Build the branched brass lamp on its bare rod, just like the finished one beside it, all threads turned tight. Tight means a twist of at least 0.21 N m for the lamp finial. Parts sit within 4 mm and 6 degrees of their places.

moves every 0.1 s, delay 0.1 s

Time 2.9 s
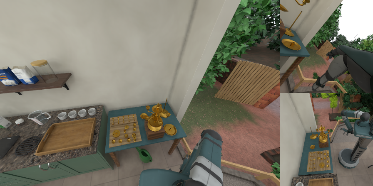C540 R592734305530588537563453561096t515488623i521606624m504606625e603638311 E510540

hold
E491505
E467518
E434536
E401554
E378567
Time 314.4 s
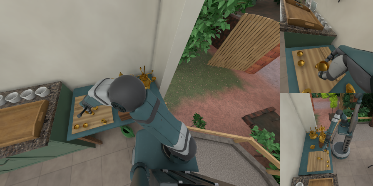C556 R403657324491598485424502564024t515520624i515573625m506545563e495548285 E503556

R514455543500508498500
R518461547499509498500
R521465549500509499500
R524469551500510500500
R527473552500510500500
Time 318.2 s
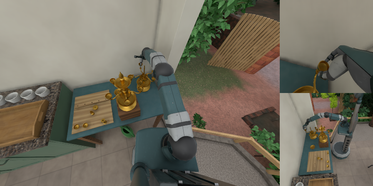C556 R502660451483599500504500600024t515520624i515573625m506545563e529584339 E503556

R500511500
R500510500
R500508500
hold
hold
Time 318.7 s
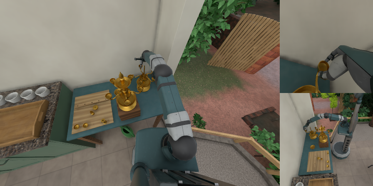C556 R502666452483599500504500600024t515520624i515573625m506545563e529587340 E503556

hold
hold
Rt500505499i501495499
Rt499500500i500499500
Rt500498500i500502500
Rt500496500i500504500
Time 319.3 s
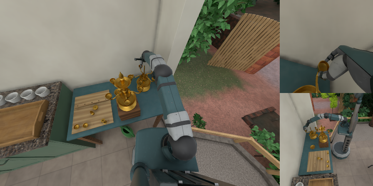C556 R502666452483599500504500600025t515519624i515574625m506545563e529587340 E503556

Rt500492500i500507500m500499503
Rt500493500i500507500m500500506
Rt500496500i500504500m500499507
Rm500500506
Rm500500505
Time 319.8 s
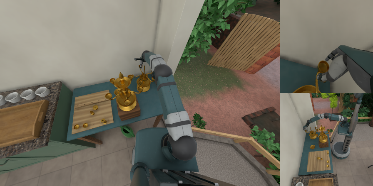C556 R502666452483599500504500600036t515512624i515582625m506544569e529587340 E503556

hold
Rm500500502
hold
hold
R501495500
R502489499
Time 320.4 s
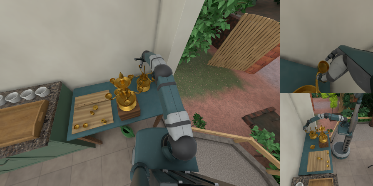C556 R502666452483599500504500600036t515511624i515582625m506544574e529587340 E503556

R499483496
R494478493500499500500
R483476484498497500500
R472475475496495499500
R463474468495494499500
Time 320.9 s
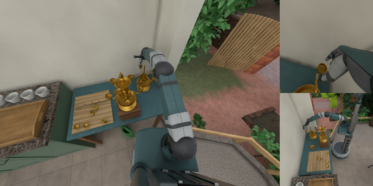C556 R497656446483599498502502600036t515511624i515582625m506544574e526576335 E503556

R458474465495493499500
R456475463495492499500
R455475461495491498500
R455476461495491498500
R455476461495492499500
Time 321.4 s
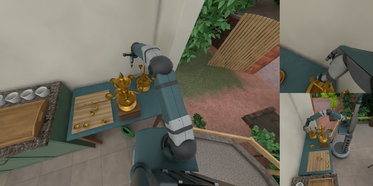C556 R477643429486598489489510599036t515511624i515582625m506544574e520565326 E503556

R455476460496491499500
R455477459496491498500
R455479458496491498500
R455481457497490498500
R455486455498490499500
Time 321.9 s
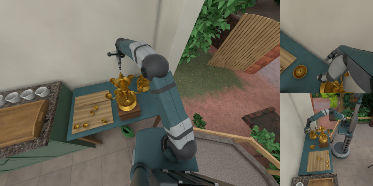C556 R451630405492598479471518594036t515511624i515582625m506544574e511556313 E503556

R455490453498490499500
R456497453498490499500
R457504452499490499500
R460514451500490500500
R462521452501490501500
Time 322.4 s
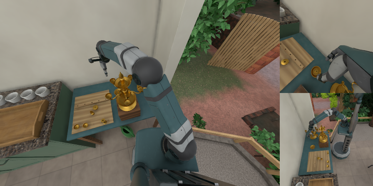C556 R430627382498597476455521587036t515511624i515582625m506544574e504553305 E503556

R464527454501490501500
R466531455501491502500
R468535456502491502500
R470537457502491503500
R471539458502491503500
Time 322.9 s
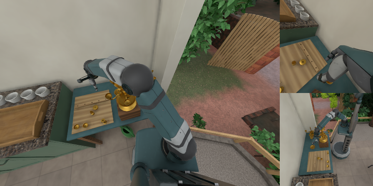C556 R412643358500598478440518578036t515511624i515582625m506544574e496554298 E503556

R472540458502492503500
R472541458502492504500
R472540458502492504500
R472539458502491504500
R473540459502492504500
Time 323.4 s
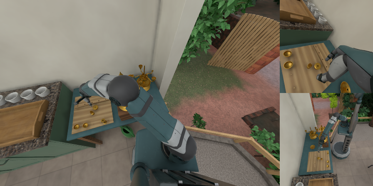C556 R395667334498598482426510566036t515511624i515582625m506544574e482563292 E503556

R473541459502492505500
R473542460502492505500
R475544464502493504500
R479546468501494504500
R485544477501496503500
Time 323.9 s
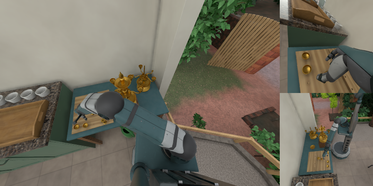C556 R380690313493599485416503554036t515511624i515582625m506544574e470580286 E503556

R491538485500498502500
R496527493500499502500
R498516498
R500507500
R501502500500500500500
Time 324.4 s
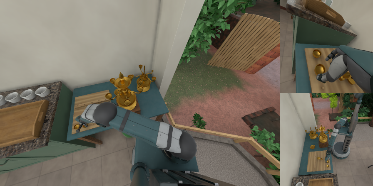C556 R377706308491598485414500552036t515511624i515582625m506544574e465590285 E503556

hold
R500500500
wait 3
R500505500t500503500i500497500
R500511500t500507500i500493500m500500498
R500514500t500502500i500498500m500500501
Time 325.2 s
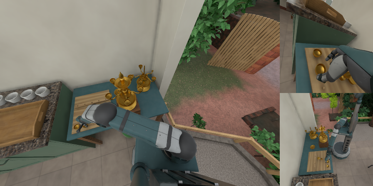C556 R377708308491598485414500552034t515513624i515580625m506544574e465592286 E503556

R501513500t500499500i500501500m500500501
R501508500
hold
hold
hold
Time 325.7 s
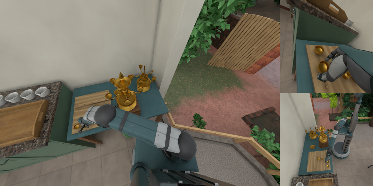C556 R377712308491598485414500552033t515513624i515580625m506544574e464595286 E503556

Rt500505500i500495500
hold
Rt500505500i500495500
Rt500504500i500496500
Rt500504500i500496500
Rt500499500i500496500
Rt500503500i500498500
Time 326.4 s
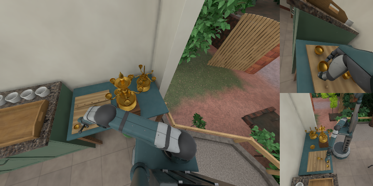C556 R377712308491598485414500552025t515519625i515574625m506544574e464595286 E503556

Rt501507499i501494499m500500497
Rt501512498i501491498
Rm500500497
Rt500511498i501490498m500500497
Rm500500497
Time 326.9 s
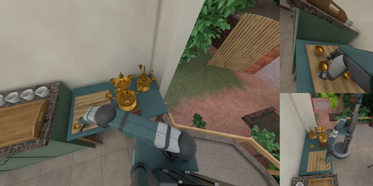C556 R377712308491598485414500552023t515520624i515572625m506544571e464595286 E503556

Rm500500497
Rm500500497
hold
R500497499m500500497
R500491499
R501481501m500500497
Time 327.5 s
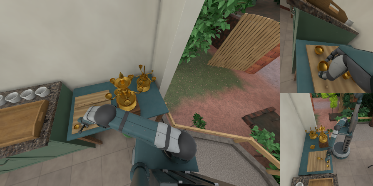C556 R377712308491598485414500552023t515520624i515572625m506544566e464595286 E503556

R502470502
R505459507500501500500
R509450514500503500500m500501499
R514446522500504500500
R518447528500505500500
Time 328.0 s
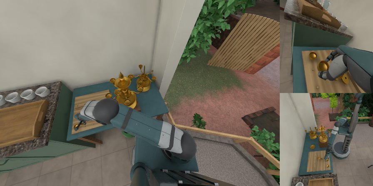C556 R379694311490598486415499553023t515520624i515572625m506544563e469580286 E503556

R520449532500506500500
R522452535500507500500
R523454537500507499500
R524455539500508499500
R526457540499508499500
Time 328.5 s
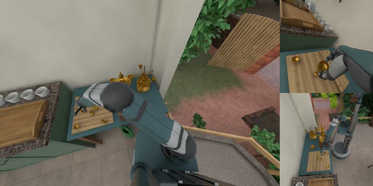C556 R390667328488598487422499563023t515520624i515572625m506545563e483561289 E503556

R527458540499508498500
R528459540499508498500
R528460541499508498500
R530462542499508497500
R532465543499508497500
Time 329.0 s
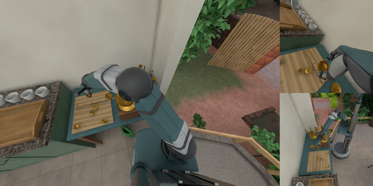C556 R406642352489599487434502575023t515520624i515572625m506545563e498549293 E503556

R533467544499509498500
R535470544499509498500
R539476545499510498500
R541482546500510499500
R543489547501510500500
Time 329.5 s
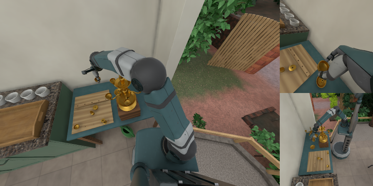C556 R423627372490599486447506584023t515520624i515572625m506545563e506547298 E503556

R545496546502511501500
R546504544502511502500
R547511543502511501500
R547517541503510501500
R547522539503510501500
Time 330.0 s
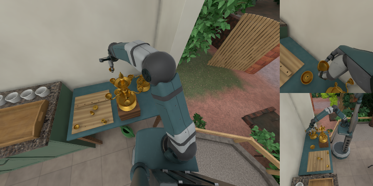C556 R446626397486599491465503594023t515520624i515572625m506545563e513548305 E503556

R547526536502510501500
R545529535501509501500
R543533533501509500500
R541537530501508500500
R535538524501507500500
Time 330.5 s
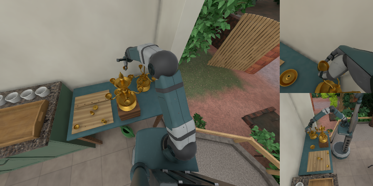C556 R470641416483598497482500598023t515520624i515572625m506545563e519554316 E503556

R526536518500505500500
R516529511500503500500
R508520505
R504511501
R502504500
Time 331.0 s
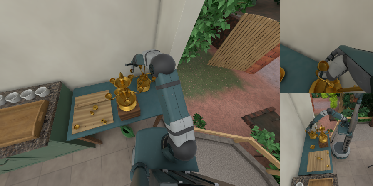C556 R481658424483598498490500600023t515520624i515572625m506545563e521563324 E503556

hold
hold
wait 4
R500503500
R500506500501501501500
R500509500
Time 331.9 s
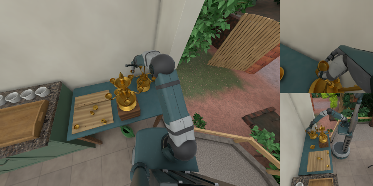C556 R482660424483598498490500600023t515520624i515572625m506545563e521563325 E503556

R501510500
R501509500
R500508500
R500507500
R500505500
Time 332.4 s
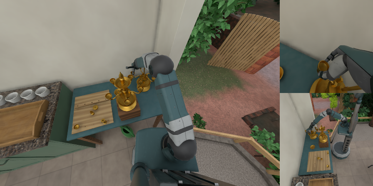C556 R482665424482598499491499600023t515520624i515572625m506545563e521565327 E503556

hold
R500500500t502510498
R500500500
hold
hold
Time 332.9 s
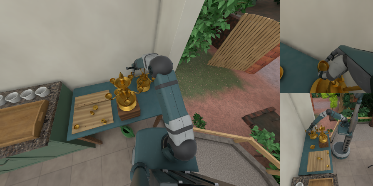C556 R482666424482598499491499600023t516520624i515572625m506545563e521566327 E503556

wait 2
Rt500505499i501495499
Rt500500501i500499500
Rt500498500i500502500
Rt500496500i500504500
Rt500493499i500508500m500499503
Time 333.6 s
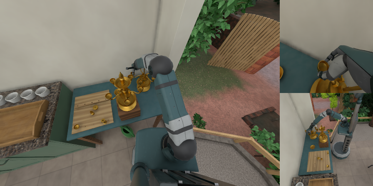C556 R482666425482598499491499600026t516518625i515573625m506545563e521566327 E503556

Ri500507500m500499506
Rt499496500
Rm500500506
Rm500500506
hold
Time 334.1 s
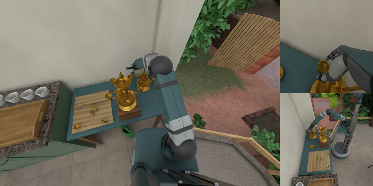C556 R482666424482598499491499600036t515511624i515581625m506544570e521566327 E503556

hold
Rm500500501
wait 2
R501494500
R502487500
R500478498
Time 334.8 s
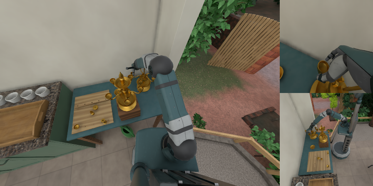C556 R482666424482598499491499600036t515511624i515581625m506543574e521566327 E503556

R494470494499499500500
R482463488499496499500
R470460482498494499500
R461461477498492499500
R456463475498491499500
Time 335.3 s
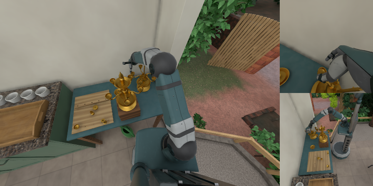C556 R475649420483598497486501599036t515511624i515582625m506543574e520558320 E503556

R454466472498491499500
R453470470498491499500
R452473468498491499500
R451475466499490499500
R451480464499490499500
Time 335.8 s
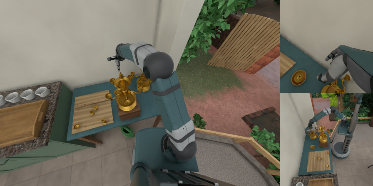C556 R451631404486599491469504595036t515511624i515582625m506543574e513552310 E503556

R451484461499490500500
R452491458499490500500
R453496456500489500500
R455504455500489500500
R457511454500490501500
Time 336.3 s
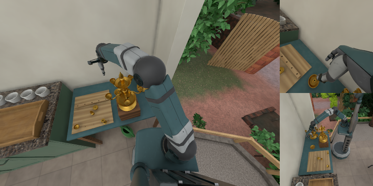C556 R425624383489599488451505587036t515511624i515582625m506543574e505550302 E503556

R458518454500490501500
R460523455500491501500
R463529456500491501500
R465533458501491502500
R466535459501492502500
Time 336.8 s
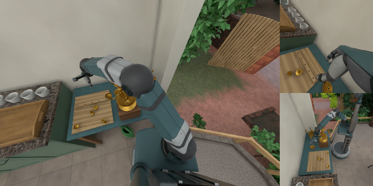C556 R402637358491599487435504576036t515511624i515582625m506543574e494554295 E503556

R467537460500492501500
R467539461500492501500
R468540461501492502500
R470540461500493502500
R470540462500493501500
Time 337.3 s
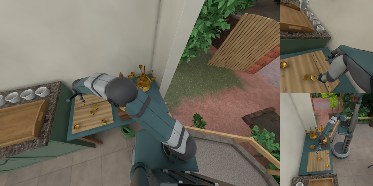C556 R384658337491599486424502565036t515511624i515582625m506543574e481565292 E503556

R469541463500493501500
R469541462500493501500
R471541462500493501500
R472542464501493502500
R474545467500494502500
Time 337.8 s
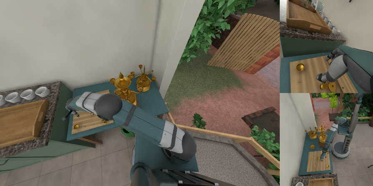C556 R367680317492599485416501554036t515511624i515582625m506543574e468584286 E503556

R477547471500495501500
R483544479500496501500
R490537488
R496526494
R499516498
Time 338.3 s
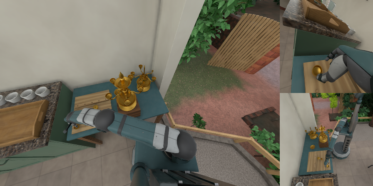C556 R358701306492599485412500548036t515511624i515582625m506543574e462603283 E503556

R500507500500500500500
hold
hold
R501500500
hold
hold
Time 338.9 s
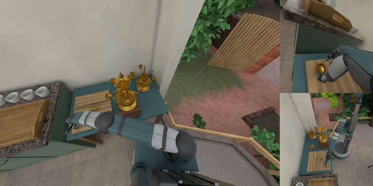C556 R358706305492598485412500548036t515511624i515582625m506543574e461607283 E503556

hold
R500506500t500503500i500497500
R500512500t500507500i500493500m500500498
R501515500t500502500i500498500m500500501
R500512500t500499500i500502500m500500501
R501508500
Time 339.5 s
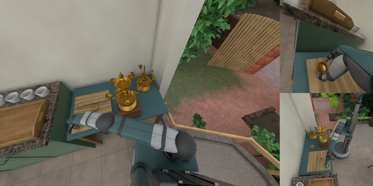C556 R358710305492598485412500548030t515516624i515577625m506543573e461611283 E503556

hold
hold
hold
Rt500505500i500495500
hold
Rt500505500i500495500
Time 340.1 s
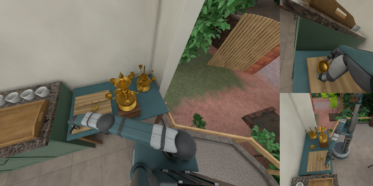C556 R358712305492598485412500548031t515515624i515578625m506543574e461613283 E503556

Rt500504500i500496500
Rt500504500i500496500
Rt499500500i500499500
Rt500503500i500497500m500500499
Rt500507499i500493499m500500497
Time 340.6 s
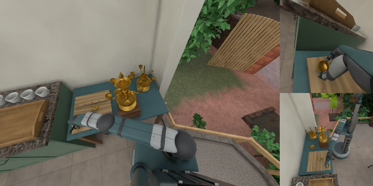C556 R358712305492598485412500548026t515518625i515574625m506543574e461613283 E503556

Rt501510498i501490498
Rm500500497
Rt500511498i501489498m500500497
Rm500500497
Rm500500497
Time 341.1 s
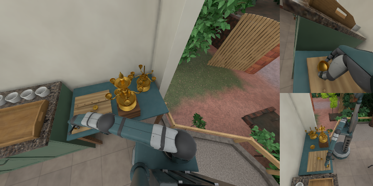C556 R358712305492598485412500548023t515520624i515573625m506544570e461613283 E503556

Rt501511498m500500497
hold
R500496500m500500497
R500491499
R501481500
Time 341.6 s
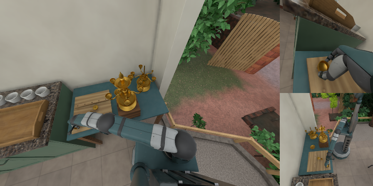C556 R358711305492598485412500548023t515520624i515573625m506544565e461613283 E503556

R502470502m500501498
R506459508500501500500
R512451514500502500500
R518447521500504500500
R523449526500505499500
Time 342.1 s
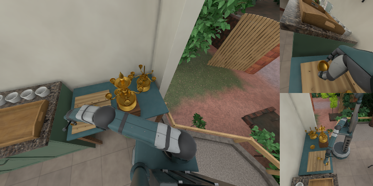C556 R362691309491598485413499550023t515520624i515573625m506545563e464595284 E503556

R527452530500506499500
R529455533500506499500
R530456535500507499500
R532458537500507499500
R533461538500507499500
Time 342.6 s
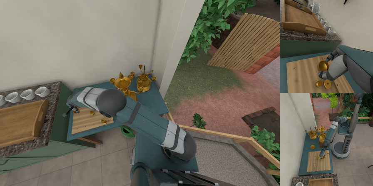C556 R378664328489598486421500561023t515520624i515573625m506545563e478567290 E503556

R534463538499508499500
R535464539499508499500
R536465540500508499500
R537466540500509499500
R538467540499509499500
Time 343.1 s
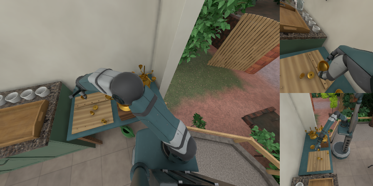C556 R395646347488598487430501571023t515520624i515573625m506545563e490556293 E503556

R539469540499509499500
R540471540500509499500
R541473541500509499500t500511498
R543475541500510499500
R544478542499510499500
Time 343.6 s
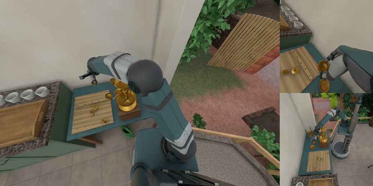C556 R416630368487599489444502583023t515520624i515573625m506545563e502548296 E503556

R545480541500510499500
R546483542500511500500
R547486542500511500500
R549489541500510500500
R549493541501510500500
